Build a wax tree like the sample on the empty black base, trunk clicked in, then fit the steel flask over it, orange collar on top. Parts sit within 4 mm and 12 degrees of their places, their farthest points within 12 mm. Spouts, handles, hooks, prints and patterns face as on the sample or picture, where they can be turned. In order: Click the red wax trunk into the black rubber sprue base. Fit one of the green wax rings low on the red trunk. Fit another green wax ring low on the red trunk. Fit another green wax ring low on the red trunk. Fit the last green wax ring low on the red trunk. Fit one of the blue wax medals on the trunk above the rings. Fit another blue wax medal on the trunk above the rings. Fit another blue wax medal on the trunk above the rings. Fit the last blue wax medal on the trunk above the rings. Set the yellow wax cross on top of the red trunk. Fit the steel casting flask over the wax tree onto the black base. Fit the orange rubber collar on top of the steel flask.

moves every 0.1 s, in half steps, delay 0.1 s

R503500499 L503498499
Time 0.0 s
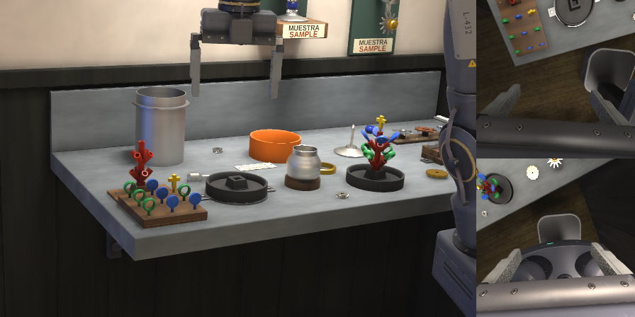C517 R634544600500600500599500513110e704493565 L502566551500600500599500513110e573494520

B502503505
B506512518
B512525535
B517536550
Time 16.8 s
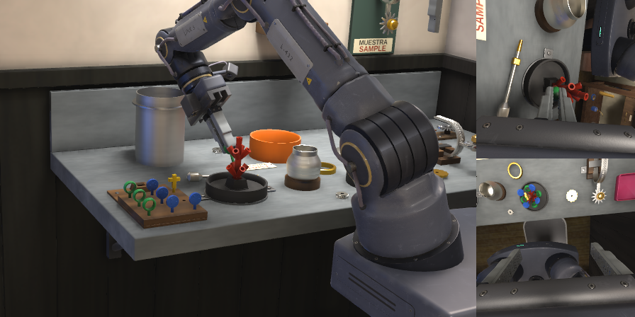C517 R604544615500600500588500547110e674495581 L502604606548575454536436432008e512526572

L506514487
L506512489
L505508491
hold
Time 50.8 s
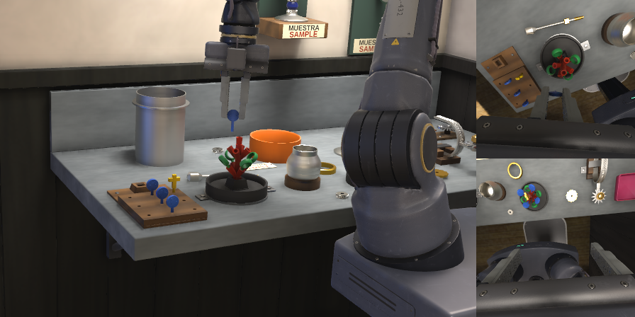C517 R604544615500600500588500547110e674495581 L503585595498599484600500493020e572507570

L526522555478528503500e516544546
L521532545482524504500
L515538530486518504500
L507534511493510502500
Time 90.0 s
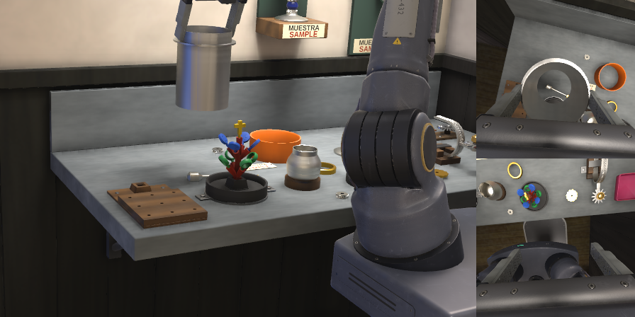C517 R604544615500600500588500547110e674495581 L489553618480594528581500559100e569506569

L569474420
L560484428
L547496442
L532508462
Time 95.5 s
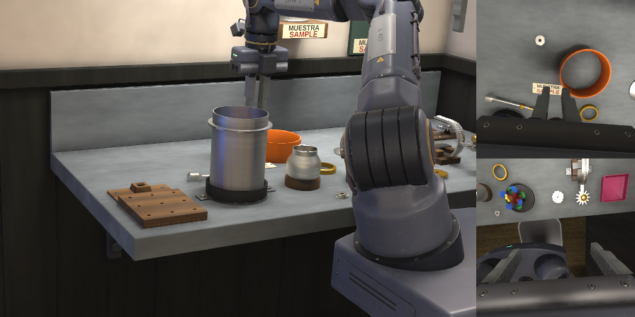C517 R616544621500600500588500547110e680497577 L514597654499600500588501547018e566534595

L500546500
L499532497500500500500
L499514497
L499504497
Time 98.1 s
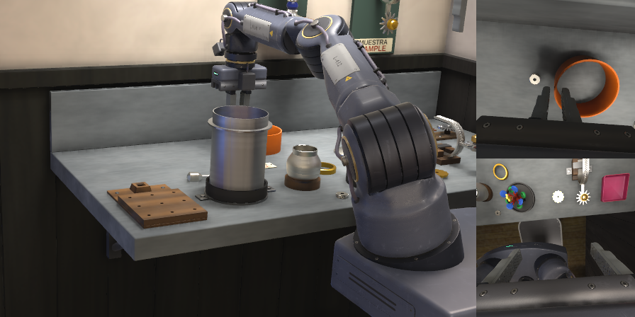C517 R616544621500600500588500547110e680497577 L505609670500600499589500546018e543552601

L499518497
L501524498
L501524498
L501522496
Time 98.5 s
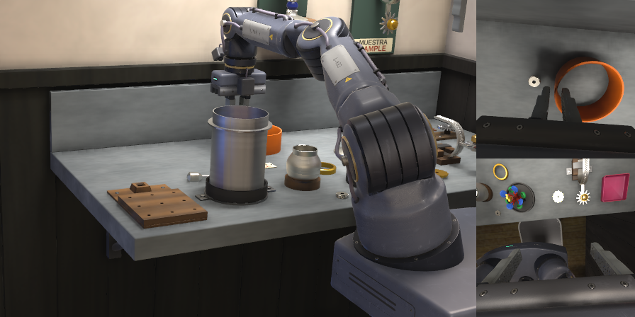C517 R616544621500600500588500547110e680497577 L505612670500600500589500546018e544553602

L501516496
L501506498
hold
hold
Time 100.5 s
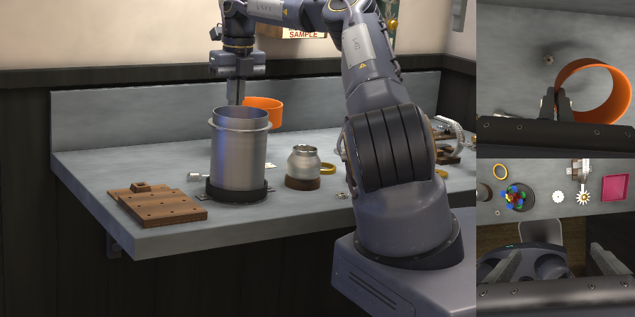C517 R616544621500600500588500547110e680497577 L503597657501600500589499546004e553539598

L488432411
L487434409e529442459
L487436403
L487444401
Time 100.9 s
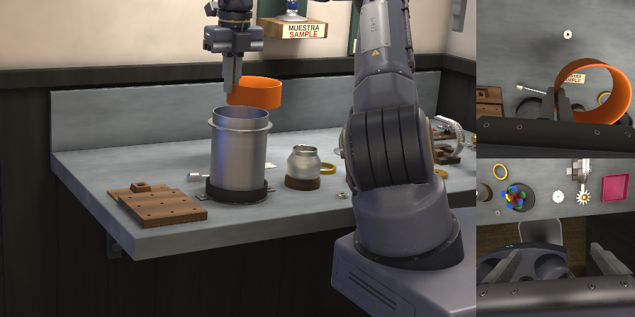C517 R616544621500600500588500547110e680497577 L501582638501600500589499546004e560524589

L486448398
L483454395e517454451
L484462393e516460453
L485474394e514462452
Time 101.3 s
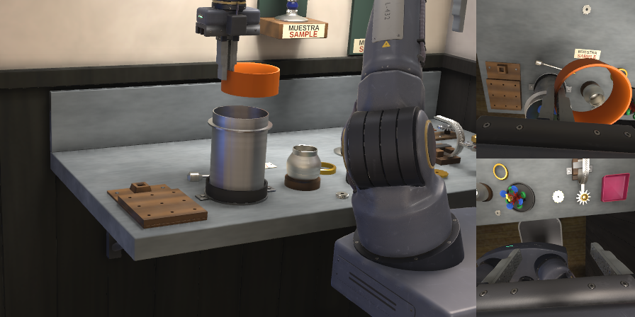C517 R616544621500600500588500547110e680497577 L498572616501600501589499546004e565512578

L485484394e510464453
L485502406e507474462
L488518430e503486478
L493526458
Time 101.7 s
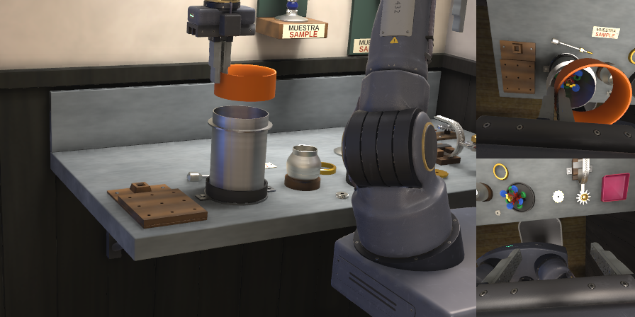C517 R616544621500600500588500547110e680497577 L495571596501600500589499546004e567504568

L496524480
L501514492
hold
L501498498
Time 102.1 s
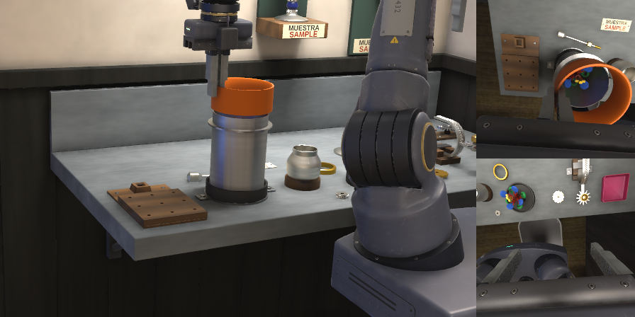C517 R616544621500600500588500547110e680497577 L494575591501600500589500546004e567504566

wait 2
L500506500
L498514499
L498518499
L501518498
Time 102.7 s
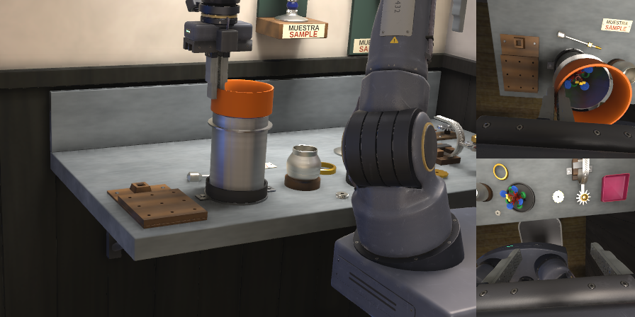C517 R616544621500600500588500547110e680497577 L494576592501600500589500546004e567504567

L501518498
L501526498
L503530499
L503530499
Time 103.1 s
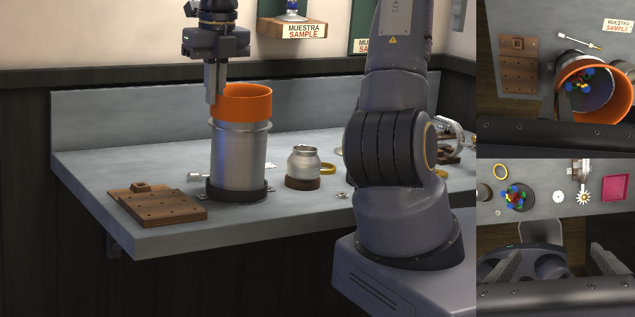C517 R616544621500600500588500547110e680497577 L494579592501600501589499546005e565504567

L504528499
hold
hold
hold
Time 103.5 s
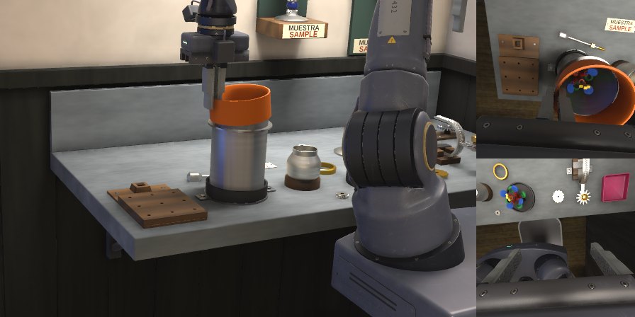C517 R616544621500600500588500547110e680497577 L493581591501600501589499546006e565504568

L508512503e509508510
L508506503499500502512
L508504503
L508502503
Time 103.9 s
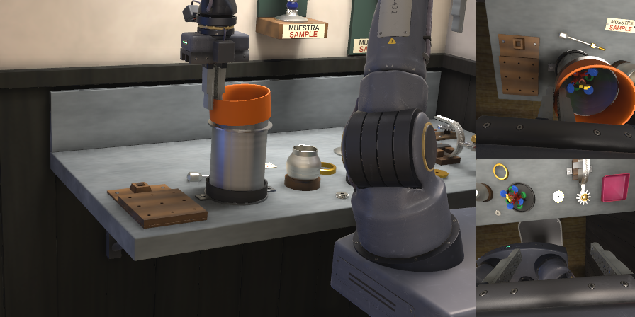C517 R616544621500600500588500547110e680497577 L493581591501600500589499546006e566505568

hold
hold
L499498496500500500500
hold
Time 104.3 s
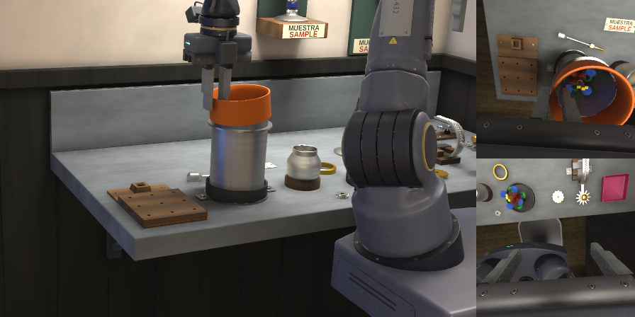C517 R616544621500600500588500547110e680497577 L494581592500600500589500546018e567505568

R501500498 L501498498
hold
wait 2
L501482498
L503464499500500500540
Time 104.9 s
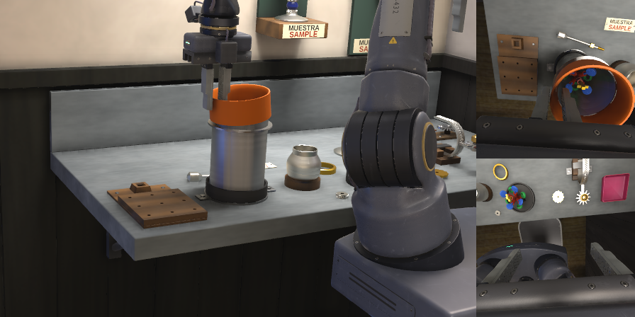C517 R616544621500600500588500547110e680497577 L494581592500600500589500546018e567505568

L521454507500500500540
L538456517500500500540e533498490
L551466524500500500540e541504493
L547482522500500500540e537506496
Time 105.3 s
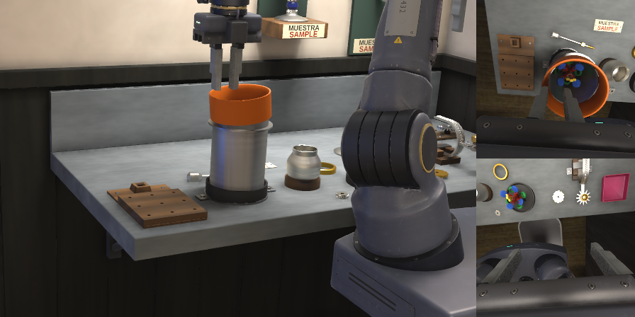C517 R616544621500600500588500547110e680497577 L500571595500600500589500546030e570504566

L532498513500500500540
L519506506500500500540
L508506503500500500539
hold
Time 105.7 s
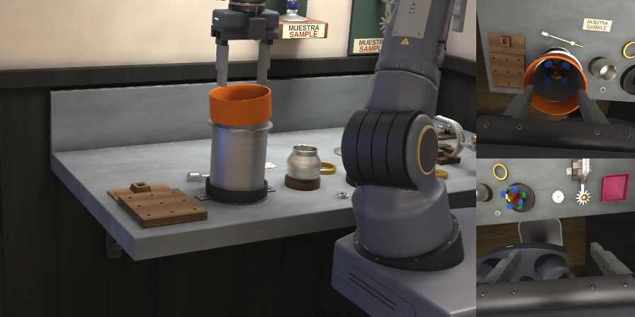C517 R616544621500600500588500547110e680497577 L506571598500600500589500546076e576505565

L501500498
hold
hold
hold
L501508498
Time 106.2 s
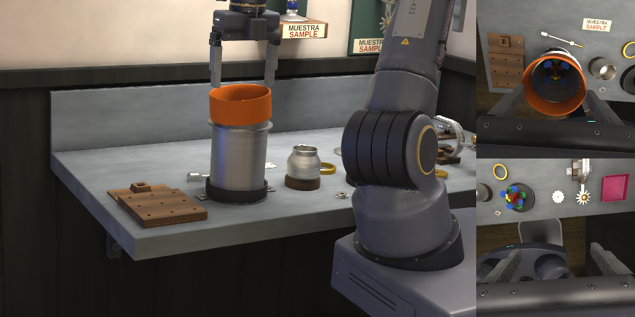C517 R616544621500600500588500547110e680497577 L506571598500600500589500546097e577505565

L501516498
L499522497
L499526497
L497530495
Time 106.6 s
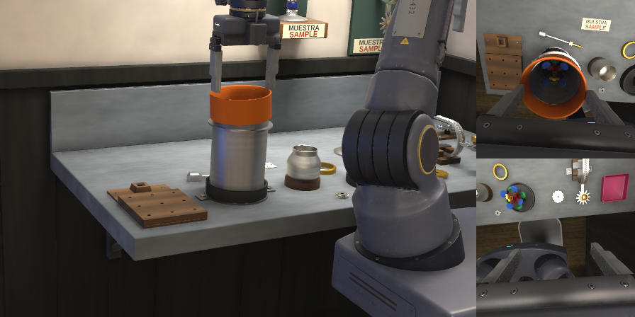C517 R616544621500600500588500547110e680497577 L507574598501600501589499546098e576505565

L494532494
L494538494
L494544494
L494540494
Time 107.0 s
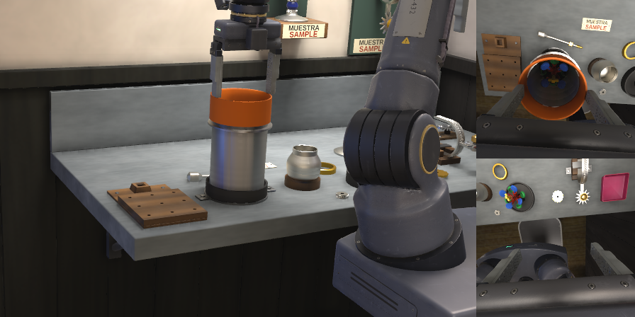C517 R617544621500600500588500547110e680497577 L507576598500600501589500546098e576505566

hold
hold
hold
L494530494
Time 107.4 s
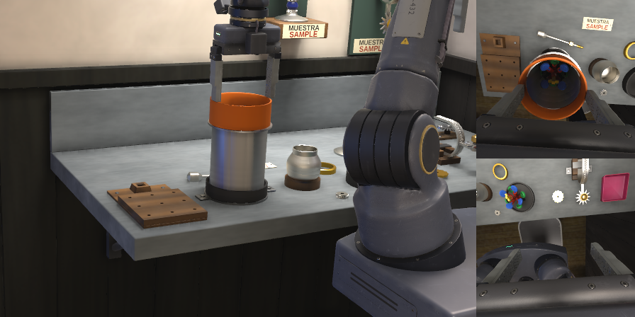C517 R617544621500600500588500547110e680497577 L507577598500600501589499546098e576505566

L494534494
hold
hold
L496528494
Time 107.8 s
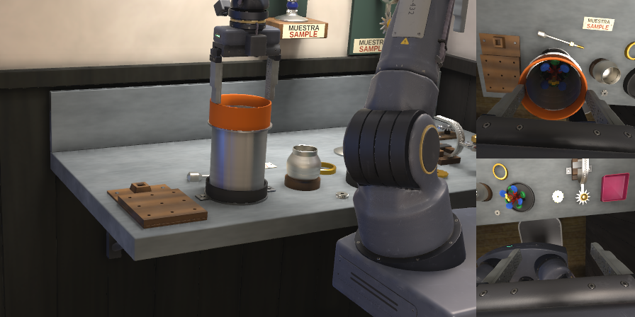C517 R617544621500600500588500547110e680497577 L507578598500600501589500546097e576505566

hold
L496526494
L496512494e503506510
L494494492e501502503
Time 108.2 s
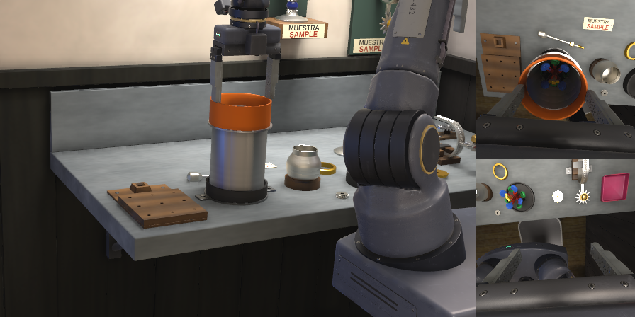C517 R617544621500600500588500547110e680497577 L507577598500600501589500546097e576505566

L488468479e498492487
L484446461500500500513e492480474
L478448440e490474467
L471456425e485474463
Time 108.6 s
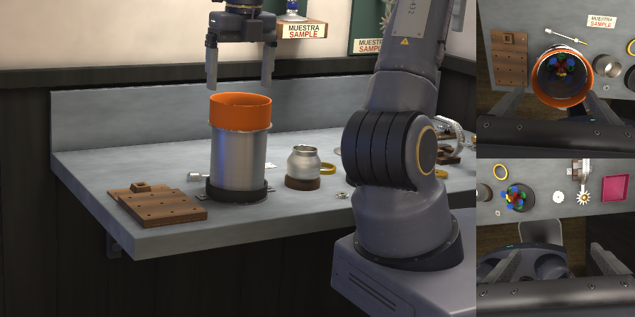C517 R616544621500600500588500547110e679497577 L504570593500600500589500546099e576504564

L471468429e486480468
L478476440e487486475
L485482457
L491488471
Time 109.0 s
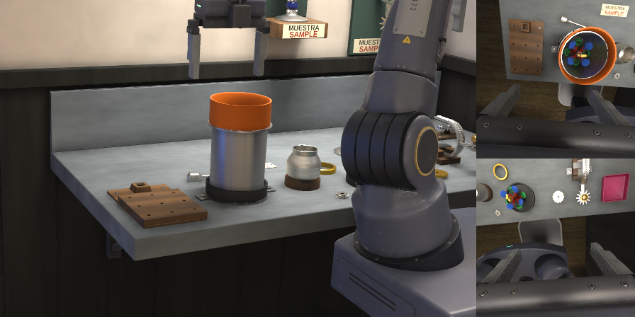C517 R616544621500600500588500547110e680497577 L498563579500600500589500546110e573499556

L494494485
hold
hold
hold
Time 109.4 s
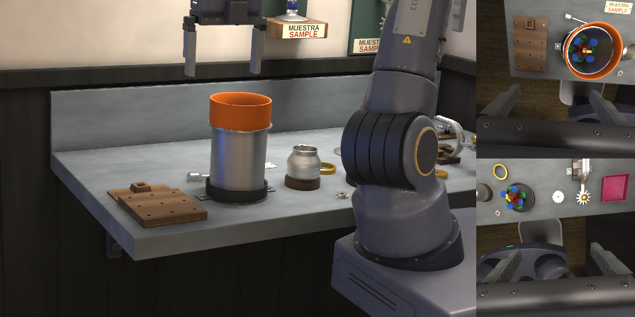C517 R616544621500600500588500547110e680497577 L497562576500600500589500546110e572498555

hold
hold
hold
hold
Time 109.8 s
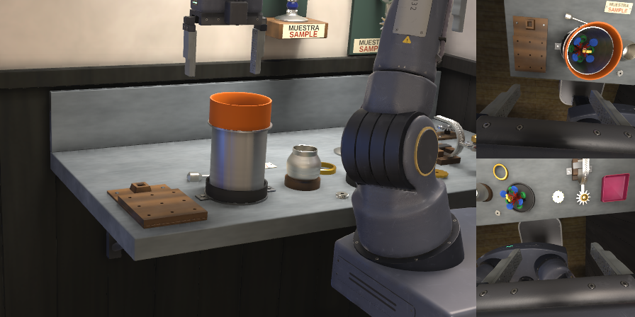C517 R616544621500600500588500547110e680497577 L497562577500600500589500546110e572498555

hold
hold
hold
hold
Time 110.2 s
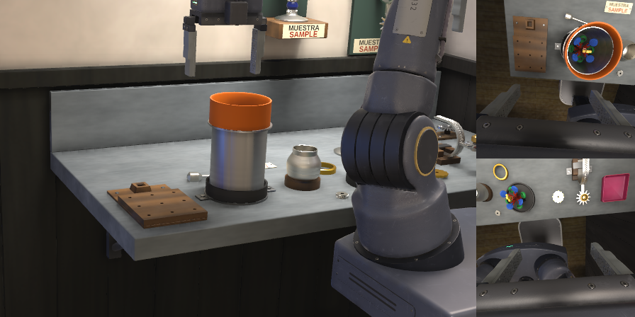C517 R616544621500600500588500547110e680497577 L497562577500600500589500546110e572498555

done
